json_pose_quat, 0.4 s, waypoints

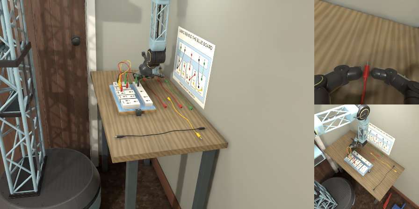R 590 190 27, -7 71 -70, 97 22 13, 14, tips 0 -20 157, 30 125 157, 0 17 160, -30 123 158. Camera 265 -1342 616, 24 86 -44, 97 -23 8
{"arm": {"position": [0.590, 0.190, 0.027], "rotation": [0.262, -0.553, -0.737, -0.287], "gripper": 0.014, "thumb": [0.000, -0.020, 0.157], "index": [0.030, 0.125, 0.157], "middle": [0.000, 0.017, 0.160], "ring": [-0.030, 0.123, 0.158]}}

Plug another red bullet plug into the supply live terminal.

{"arm": {"position": [0.590, 0.190, 0.025], "rotation": [0.261, -0.553, -0.737, -0.288], "gripper": 0.015, "thumb": [0.000, -0.020, 0.158], "middle": [0.000, 0.018, 0.161], "ring": [-0.030, 0.124, 0.157]}}
